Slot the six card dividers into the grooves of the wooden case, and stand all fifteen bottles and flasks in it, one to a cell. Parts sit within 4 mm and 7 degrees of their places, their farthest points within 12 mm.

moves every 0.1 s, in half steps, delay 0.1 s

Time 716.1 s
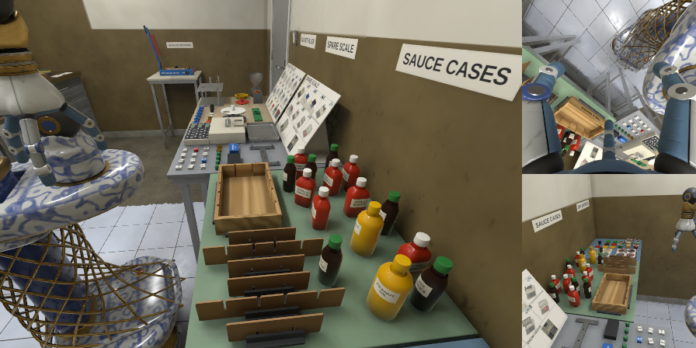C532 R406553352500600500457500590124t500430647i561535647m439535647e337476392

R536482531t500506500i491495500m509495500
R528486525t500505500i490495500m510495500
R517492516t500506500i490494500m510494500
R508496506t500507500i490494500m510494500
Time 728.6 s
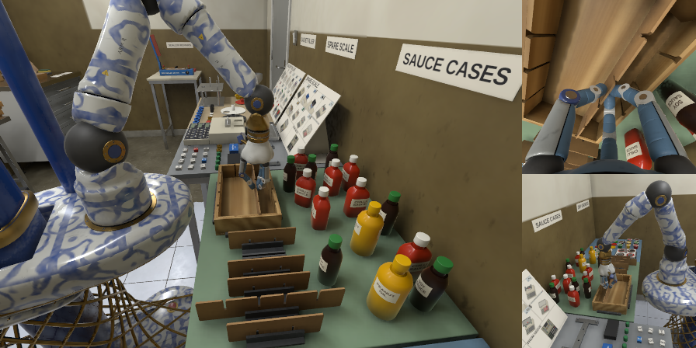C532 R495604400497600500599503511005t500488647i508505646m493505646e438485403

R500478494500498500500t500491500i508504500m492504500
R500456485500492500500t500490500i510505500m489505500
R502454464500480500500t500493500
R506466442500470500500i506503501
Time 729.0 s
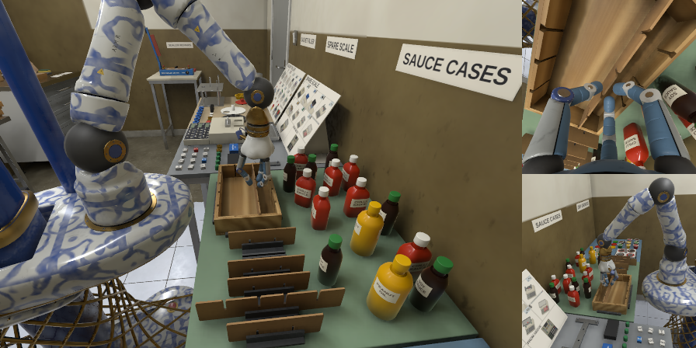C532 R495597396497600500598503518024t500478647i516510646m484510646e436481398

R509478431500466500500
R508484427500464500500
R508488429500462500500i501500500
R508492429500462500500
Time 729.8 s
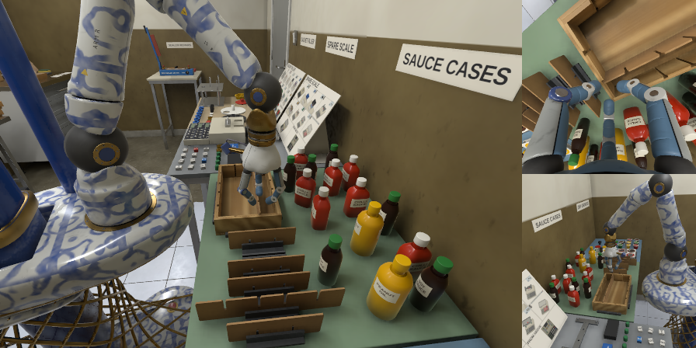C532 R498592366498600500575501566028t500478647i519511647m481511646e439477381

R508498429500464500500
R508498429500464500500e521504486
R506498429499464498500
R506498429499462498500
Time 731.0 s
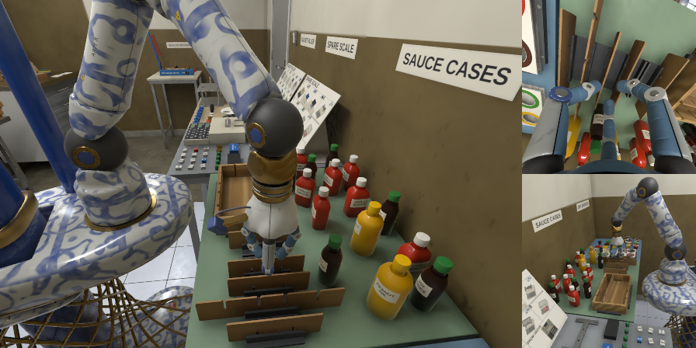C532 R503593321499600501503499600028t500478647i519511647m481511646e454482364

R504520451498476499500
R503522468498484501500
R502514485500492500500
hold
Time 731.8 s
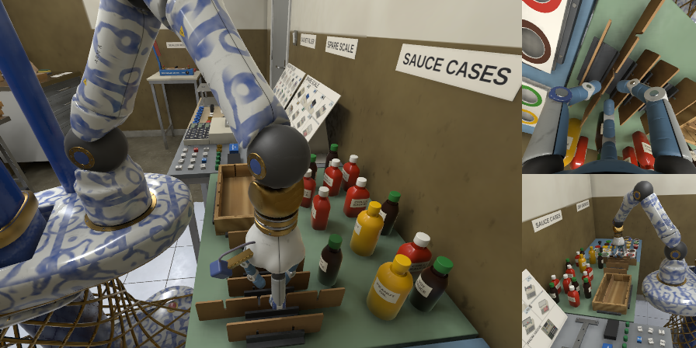C532 R503598313500600500490500599027t500478647i519511647m481511646e459485359

R501526502
R500518500t500506500i495497500m504498500
R499512498t500506500i495497500m504498500
R500506500t500506500i495497500m504498500
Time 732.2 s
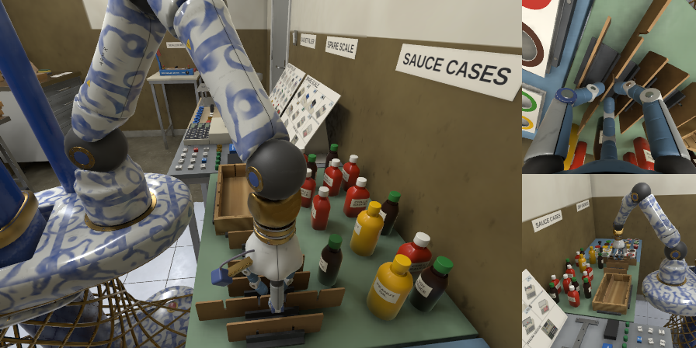C532 R504603313500600499490501599014t500486647i513507647m486508647e461487359

R500502500t500506500i495497500m504497500
Rt500506500i495497500m504497500
R500500500t500501499i499499499m504497500
Rm505497500
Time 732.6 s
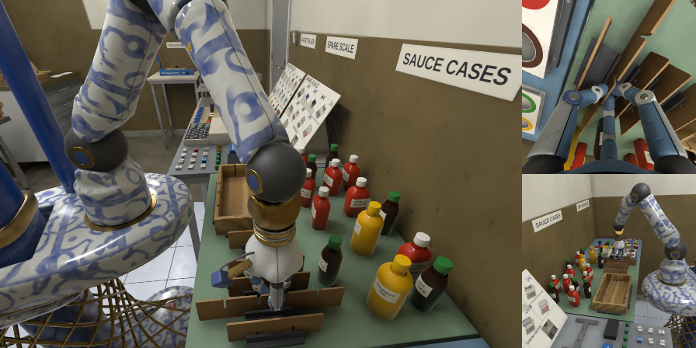C532 R504603313500600499490501599006t500490648i509506648m489506647e461487359

Rm506496499
R500498500m506496499
R500480500t500505498i495497498m505497497
R499460502t500510495i489494494m509494493
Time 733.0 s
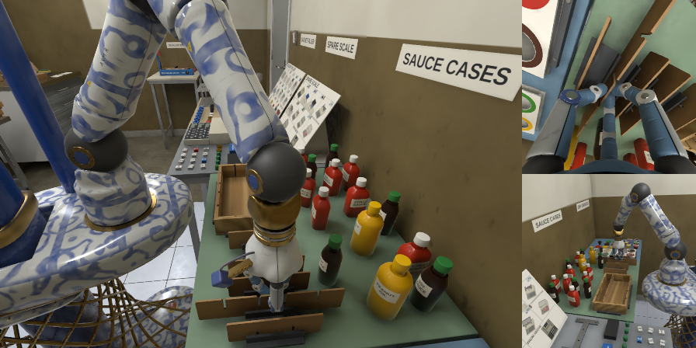C532 R504602314500600499490501599004t500489647i509505646m494505648e460486359

R496436514500506500500t500515492i484491490m514491489
R491420528500514500500m514490489
R486426546500524500500i487491491
R482444560502532501500i487491491m513490490
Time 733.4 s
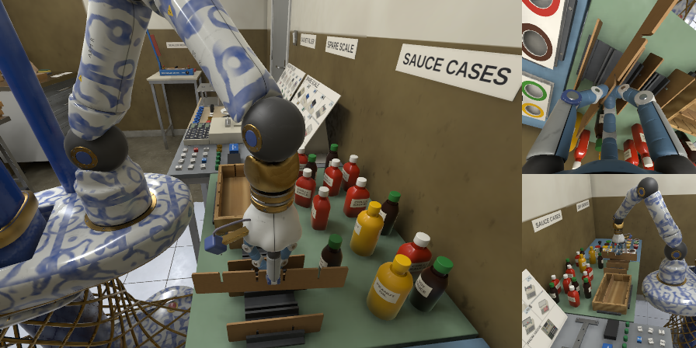C532 R502587319501600499500501600000t500491646i506505645m495504646e449480364

R483462568502536501500
R483474568501536502500
R483482568501536502500
R481488570502538501500
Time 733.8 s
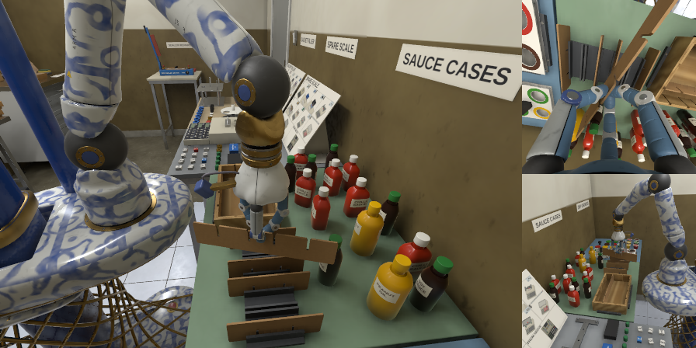C532 R498580333500600499526501597000t500491646i506505645m495504646e437475368

R481492568502536499500
R483496568500536500500
R483498568501536502500
R483500568502538501500
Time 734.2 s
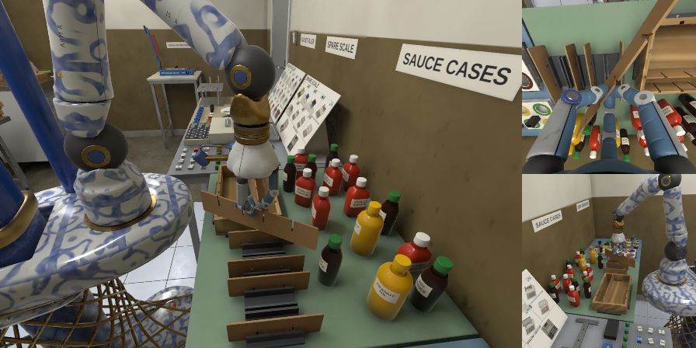C532 R493580350500600499553501585000t500491646i506505645m495504646e428473367

R481502568502538499500m512490491
R481504568502536499500
R481504568502536501500
R483506568502536501500
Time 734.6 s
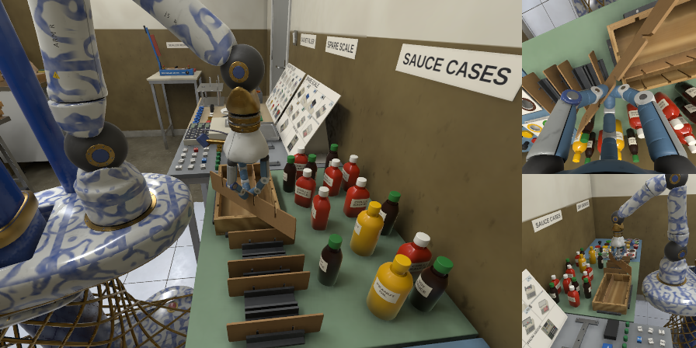C532 R490580362500600499571501570000t500491646i506505645m494504646e423472366

R483506568500536500500
R481506568500538500500
R481506568502538499500
R480506566502536501500
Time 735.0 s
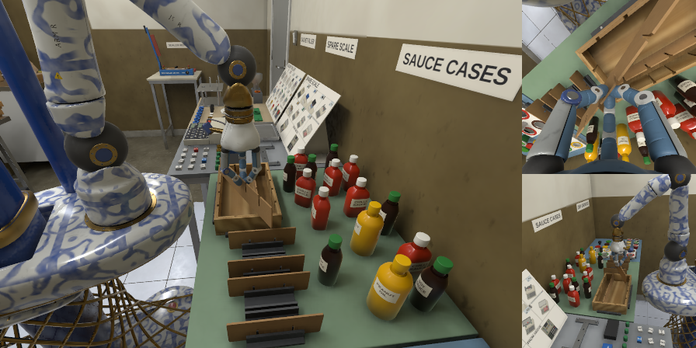C532 R486582377500600499588501548000t500491646i506505645m494504646e421472366

R481508568502536501500i486491490m511490491
R482510566502536499500
R484512565502536499500
R485512561502532499500
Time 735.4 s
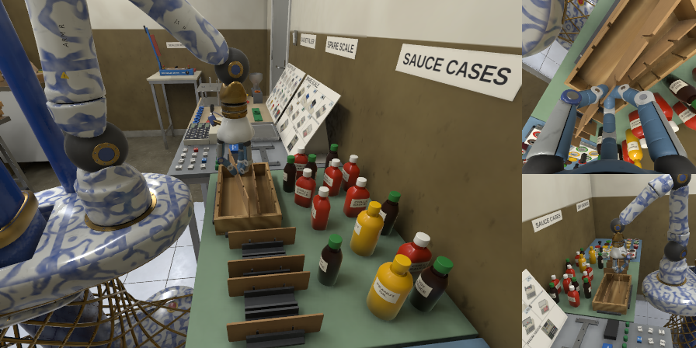C532 R482584391500600499597500523000t500491646i506505645m494504646e421472369

R486514546502524501500
R490516530501516502500
R496510516500508500500
Ri487490490m511489492
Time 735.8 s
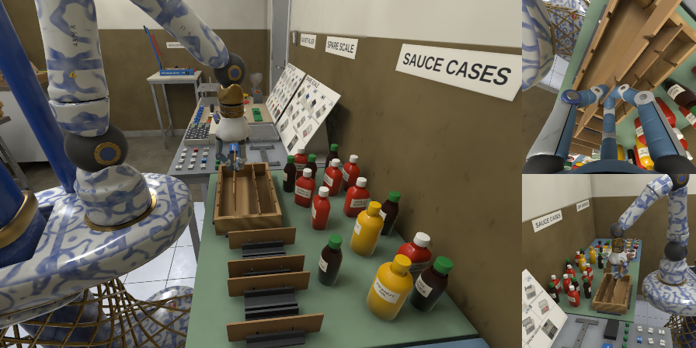C532 R480587398499600499599501511000t500491646i506505645m494504646e423472373

R498500499502500499500
R499500498
hold
R500502500
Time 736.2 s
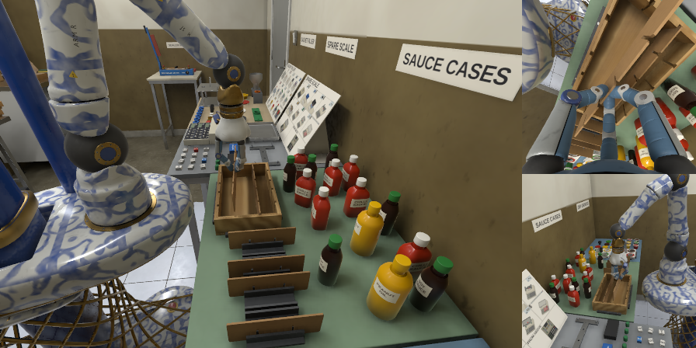C532 R480587398499600500599501511000t500491646i506504645m494504646e423472372

R500510500499496504500
R502520499498492507500
R502526501497494505500
R500528500e517506528
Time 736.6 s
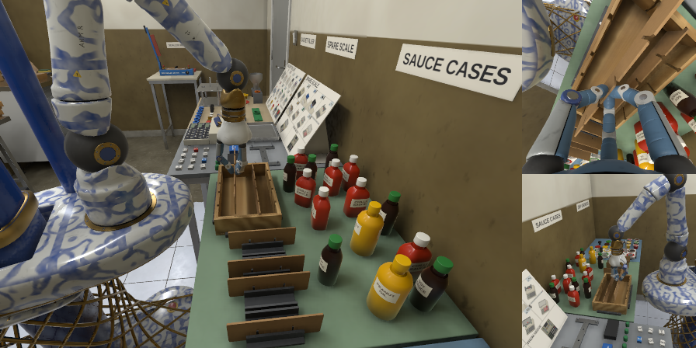C532 R480591398496600499599504514000t500491646i506504645m494504646e427473376

R500534500
R500542500i487489490m510490492
R500546500
R500542500
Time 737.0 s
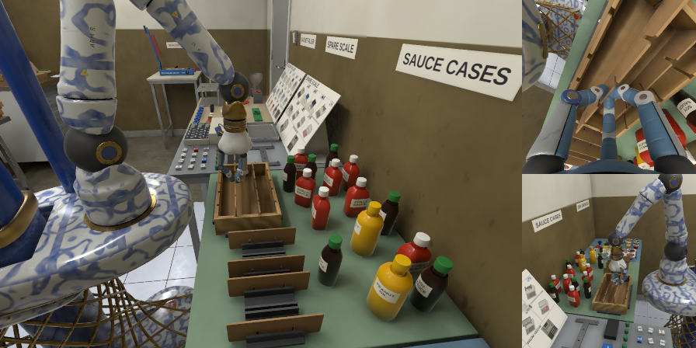C532 R480598398496600498599504514000t500490646i505504644m494504646e431475382

R500532500
R500522500
R499512498
R499504498500500500500
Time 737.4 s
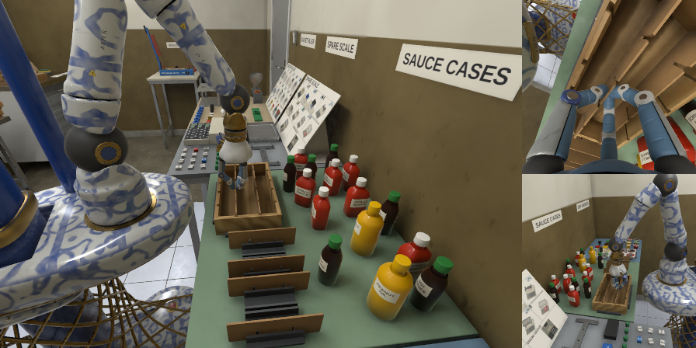C532 R480603398496600498599504514000t500490646i505504645m494504646e434476385

R500502500m509490493
hold
Rt500510495i490492493m507492495
Rt500503499i497497498m502497499
R500504500t500499500i501500500m499500500
Rt500499500i501501500m499501500
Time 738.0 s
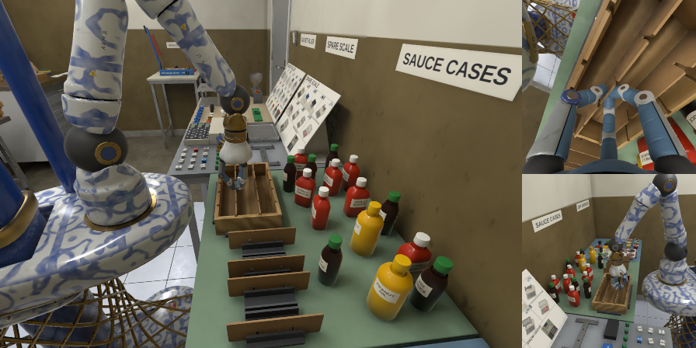C532 R480603398496600498599504514002t500489647i506505645m493504646e434477386

Rt500499500i502501500m498501500
Rt500498500i502501500
R499496498t500495499i506503500m493503499
R501478496500496500500t500489499i512506501m488506500
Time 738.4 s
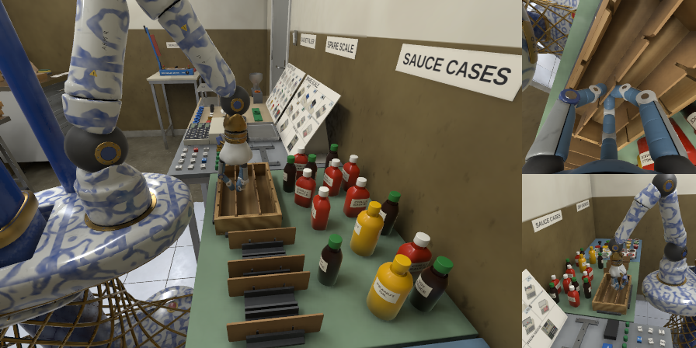C532 R480604398496600498599504514006t500487647i508506645m492505646e434477386

R503460491500492500500t500492500i510505501m490505500
R509460481500482500500m494504501
R514470469502470499500i503501501
R516482464502466499500
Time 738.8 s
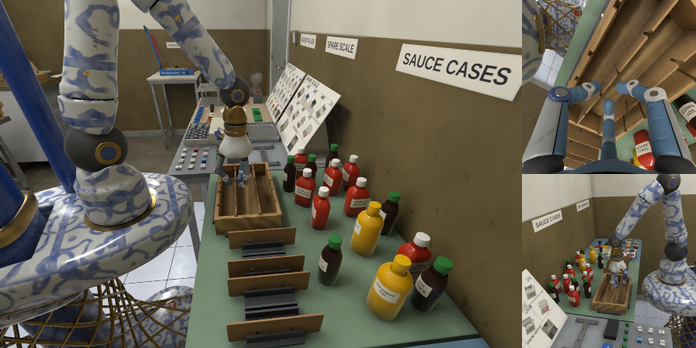C532 R481597395496600498597504524027t500478647i518511646m482511646e430474379

R516488462500464500500
R516490464500464500500
R516490464500464500500
R516492462502464499500
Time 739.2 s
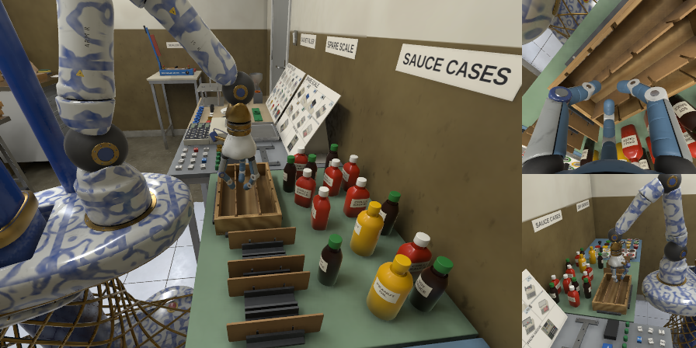C532 R485594386497600499586503552028t500478647i519511646m481511646e430474376

R514494463502464499500
R514496463499464498500
R516496464499464498500
R516496464500464500500
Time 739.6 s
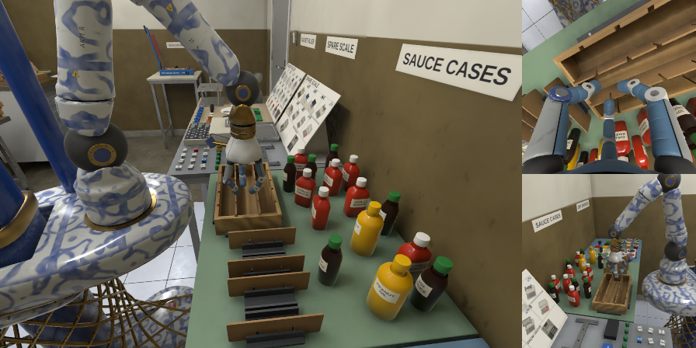C532 R488593378498600499569502573028t500478647i519511646m481511646e431474374

R516496462500464500500
R516498462499464498500
R516498462499464498500
R516498464500464500500
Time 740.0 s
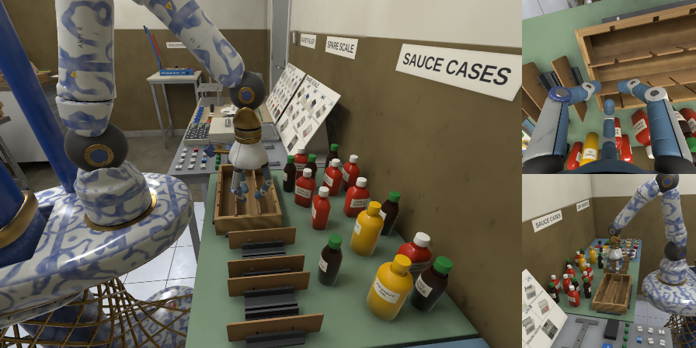C532 R491592371498600499550501586028t500478647i519511646m481511646e433474373

R516498462500464500500
R516500462499464498500
R514502463499464498500
R514504464500464500500
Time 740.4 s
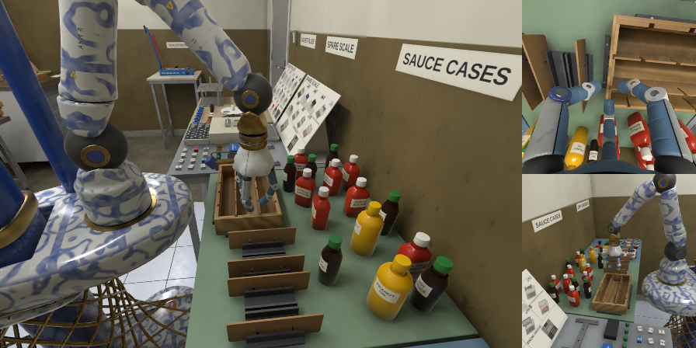C532 R495592364499600500525501597028t500478647i519511646m481511646e436475371

R516504464500464500500
R516508464499466498500
R513514467499468498500
R509520474499476498500
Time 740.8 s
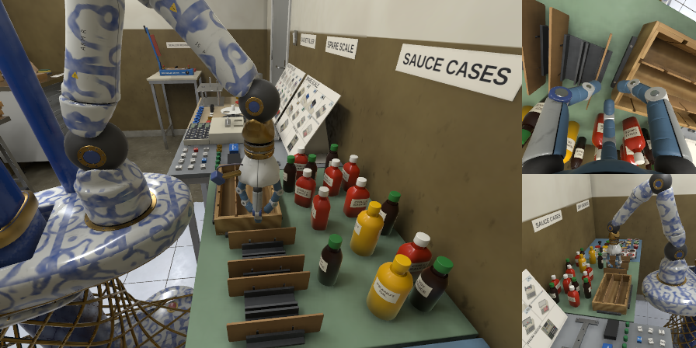C532 R498594355500600500497500600028t500478647i519511646m481511646e441476370

R508522483500484500500
R504514493
hold
hold
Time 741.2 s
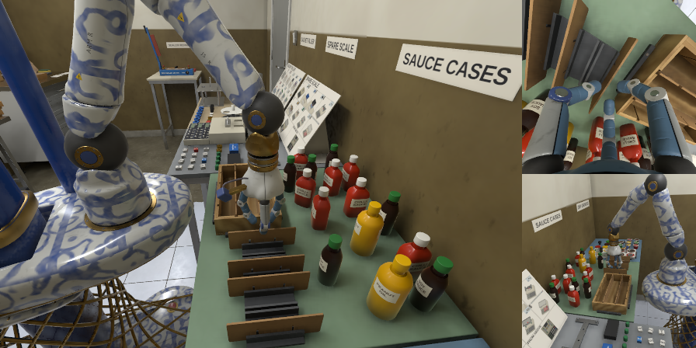C532 R499597353499600500490500599028t500478647i519511646m481511646e444477369

hold
R498512499t500503500i498499500m502499500
R496522499499500498500t500505500i496498500m504497500
R498524499t500505500
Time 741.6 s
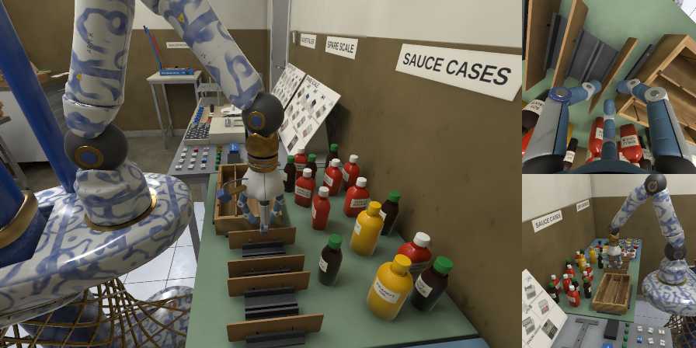C532 R499599353500600500490500599026t500479647i518511646m482511647e445478369

R499518498t500505500i496497500m504497500
R500512500t500505500i496497500m504498500
R500506500t500505500i496497500m504498500
Rt500505500i496498500m504498500
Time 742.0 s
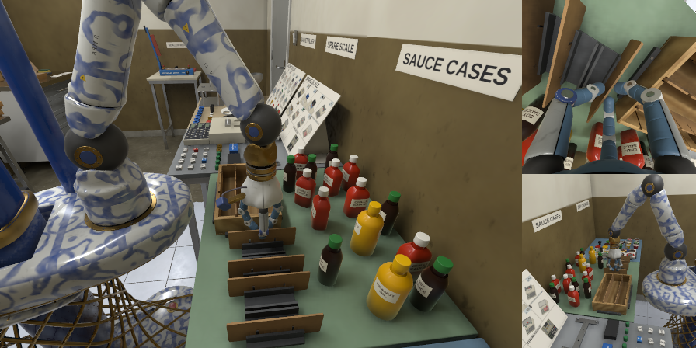C532 R499602353500600500490500599014t500486647i514508647m487508647e447479369

Rt500505500i495498500m504497500
Rt500505500i495498500m505497500
Rt500500499i495497500m505497500
Rt500504498i497497498m504497498
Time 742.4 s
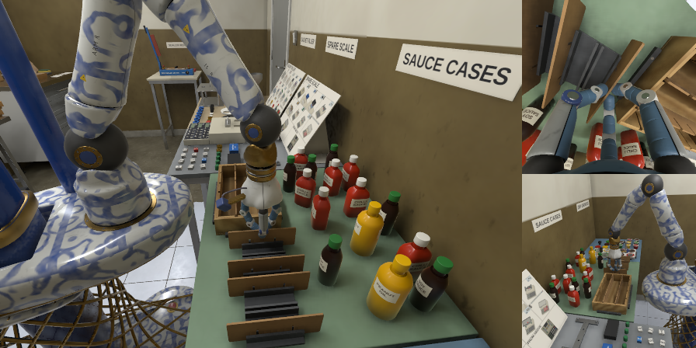C532 R499602353500600500490500599006t500490648i509506647m490506648e447479369

R501498502t500509495i492494494m509494493
R499482502t500515493i488491491m513491490
R499462502t500515492i487491490m513490490
R492440517i488491491
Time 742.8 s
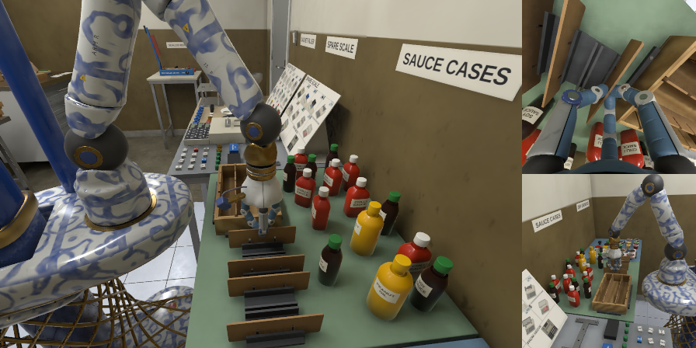C532 R499600353501600500490500599001t500491646i507505646m494505645e444477369

R486430538t500513493
R476436561501500502500i487491491m513491491
R469452580
R467470587
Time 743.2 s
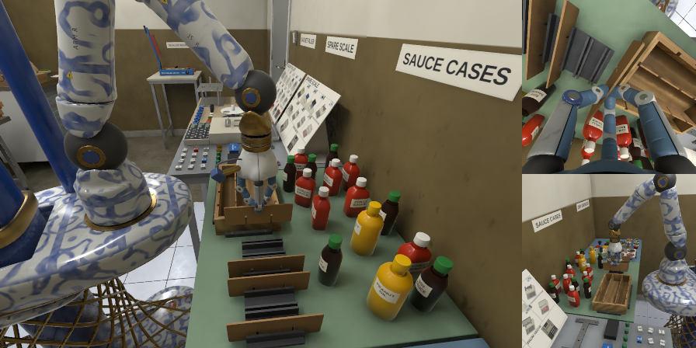C532 R495587362500600500490500599000t500491646i506505645m494505645e430473369

R470484582501500502500
R478500561
R486514538
R492514517
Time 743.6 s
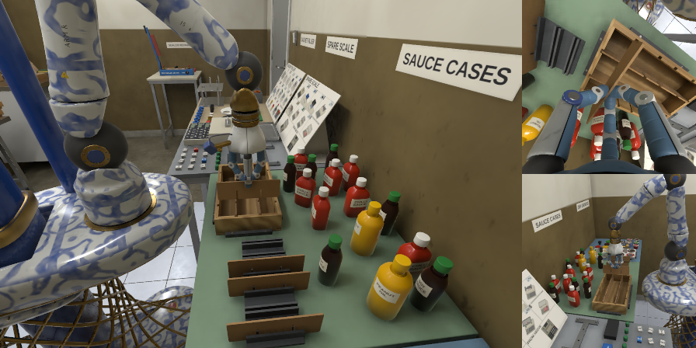C532 R489585378500600499490501599000t500491646i506505645m494505645e426472369

hold
R500500500
R500498500501500502500
hold
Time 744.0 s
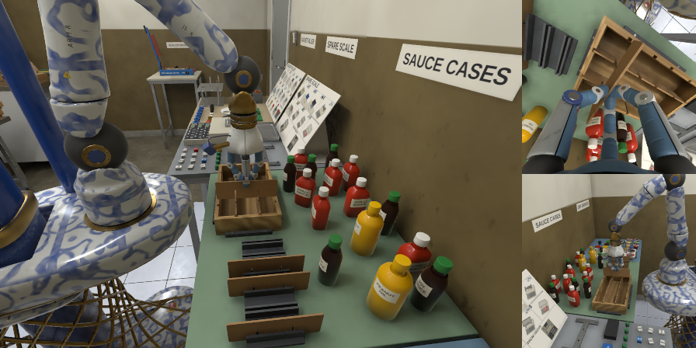C532 R489586379499600500490500599000t500491646i506505645m494505645e426472370

hold
R500508500495500497500
R500516500488498495500
R499520502490498495500
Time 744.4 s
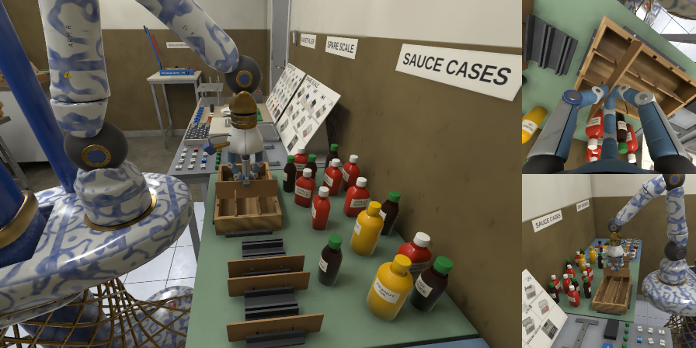C532 R489587378500600497490503599000t500491646i506505645m494505645e427473370

R499524502
R500534500
R500544500
R500552500
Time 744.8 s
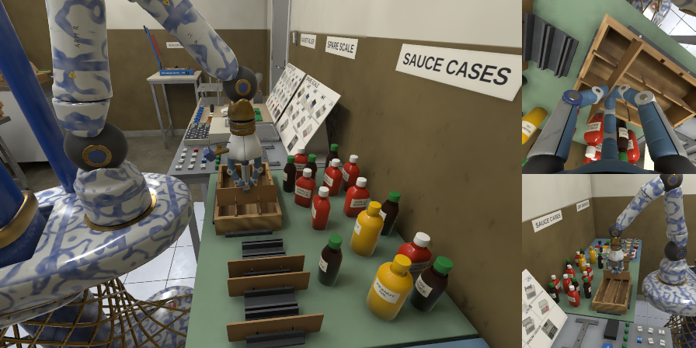C532 R489593379502600494489506599000t500492646i506505645m494505645e431474373

R499550498
R502540499e530512523
R502526499
R500514500
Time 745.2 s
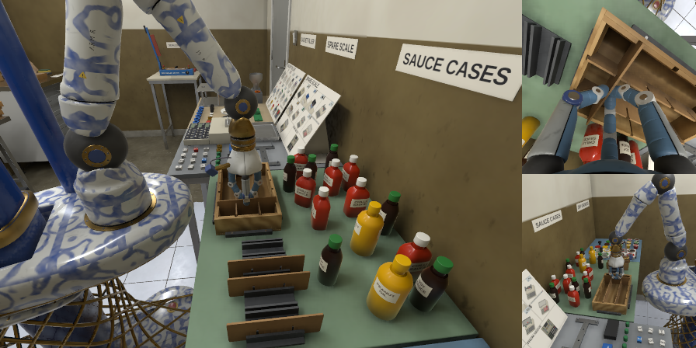C532 R488602379501600494489506599000t500492646i506505645m494505645e437476377

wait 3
Rt500507497i493495496m507495496
R500502500t500501500i499500500m501500500
Rt500499500i501500500m499500500
Rt500498500i501501500m499501500
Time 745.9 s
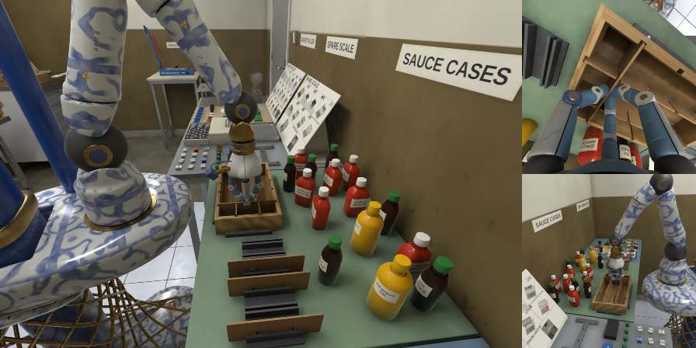C532 R488603379502600494489506599003t500490647i507506646m493506646e438476377

Rt500498499i502501499m498501499
R502498499t500498499i503501499m498501499
R503478495t500491499i510504500m492503500
R504458484t500490500i514506501m490504501
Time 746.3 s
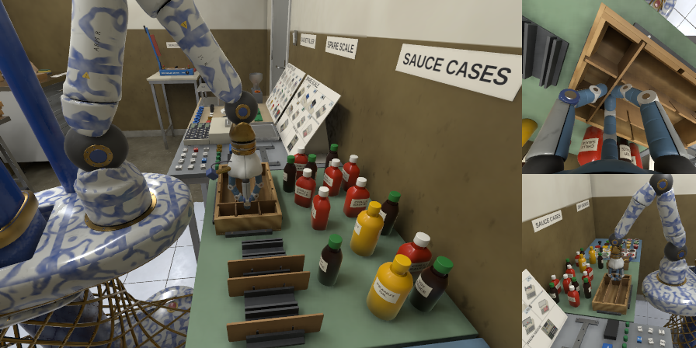C532 R489602378502600494489506599010t500486646i510508645m490508645e437476376

R512454455502500501500i512505502m490503502
R521466423i505502502m494502501
R526478405502502501500
R526486398502502501500i499499500
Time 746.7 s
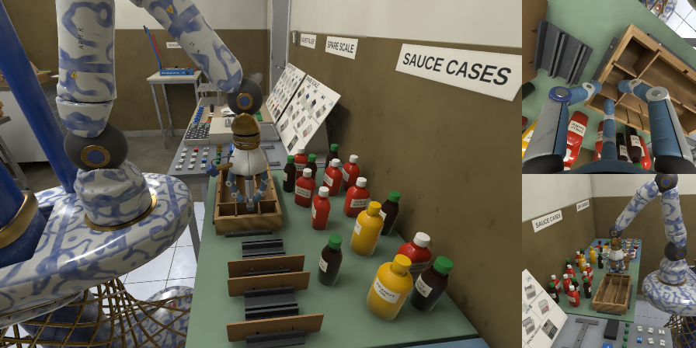C532 R492594364501600496489504599028t500478646i520512647m481511647e434474371

R528492398502500501500
R528498396502500501500
R527504400502500499500
R521510410502500499500
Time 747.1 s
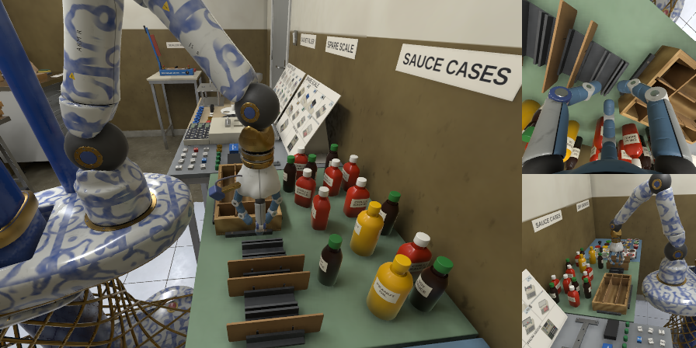C532 R498593343500600499490501599028t500478646i519511646m481511647e442476366

R517518432
R511522461500500500500
R506514484
hold
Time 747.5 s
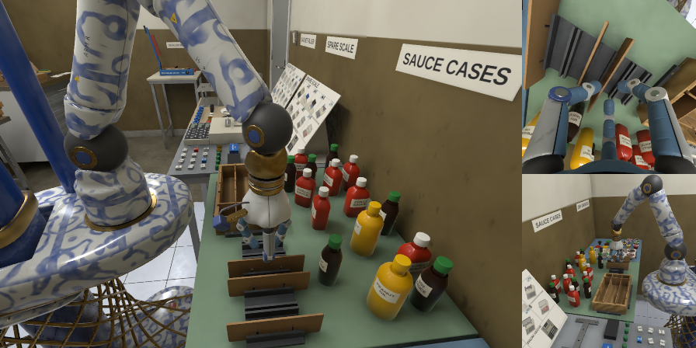C532 R501597333500600500490500599028t500478646i519511646m481511647e449479363

R500500500
hold
R498502501t500502500i498499500m502499500
R498512501t500504500i496498500m504498500
